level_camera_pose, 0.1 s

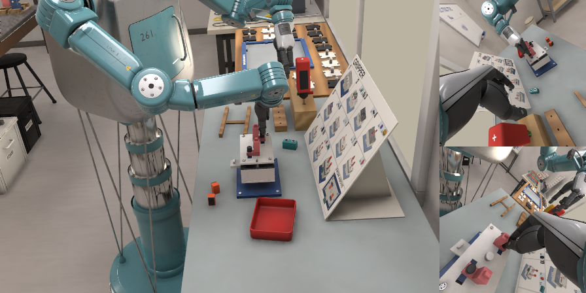R 61 659 1192, -6 100 3, 3 -3 100, 0, tips 14 44 124, 17 52 125, 7 44 64. L 145 580 1407, 0 100 0, -14 0 99, 37, tips 15 -11 124, 15 -82 126, 6 -44 75. Base. Camera 1599, -4 51 86, 100 9 0
R515665548494600503503497600000t500500500i500500500m500500500 L536645602500600500486500599037t500500500i500500500m500500500 B500500500

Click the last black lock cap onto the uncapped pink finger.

Rt503515494i503484493m500501498 L537645602500600500486500599037
